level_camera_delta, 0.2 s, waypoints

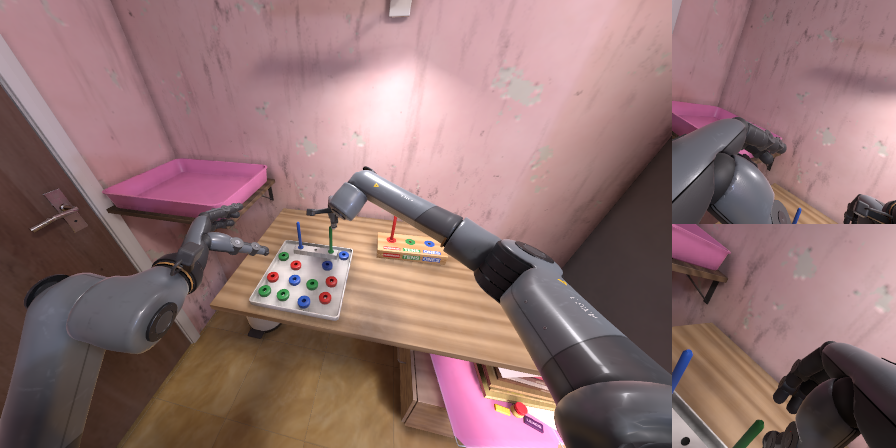R -8 427 625, -8 96 28, -3 -28 96, 28, tips 17 25 123, 26 69 125, 6 69 125, -13 40 67. L -178 270 362, 59 42 69, 63 30 -72, 96, tips 17 13 122, 29 -106 124, 6 -107 125, -18 -107 121. Camera 603, 0 58 82, 100 0 0

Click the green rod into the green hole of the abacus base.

R501500500500500500499t500500500i500501500m500501500r500500500 L500500500
